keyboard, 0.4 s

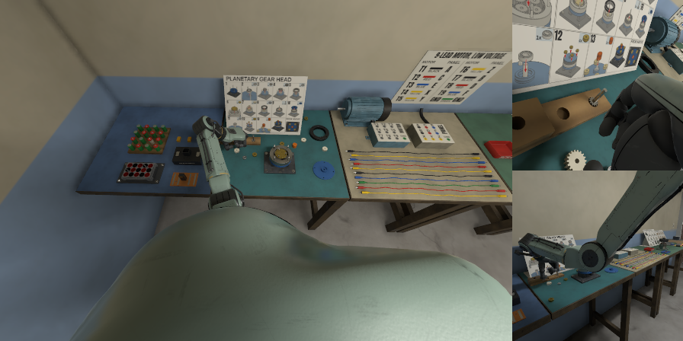R -101 782 611, 3 100 2, 88 -4 48, 20, tips 22 29 129, 23 84 130, 8 52 89, -14 48 79. Base. Camera 1712, 0 86 51, 100 0 0

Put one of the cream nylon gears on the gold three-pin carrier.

> f18 w1
